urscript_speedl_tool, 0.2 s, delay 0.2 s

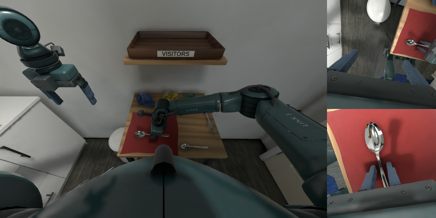R -57 518 288, -26 97 0, 1 0 100, 26. L -305 262 275, 0 100 0, 100 0 0, 110. Base. Head 0 48. Camera 535, 0 74 67, 100 0 0

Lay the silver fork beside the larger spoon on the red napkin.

speedl(in_tool([-0.012, 0.010, -0.104, 0.00, 0.00, 0.00]), a=5) # right
rq_move(184) # right
speedl(in_tool([0.000, 0.000, 0.000, 0.00, 0.00, 0.00]), a=5) # left
rq_move(0) # left
set_base([0.000, 0.000, 0.00])
set_head([0.00, 0.00])
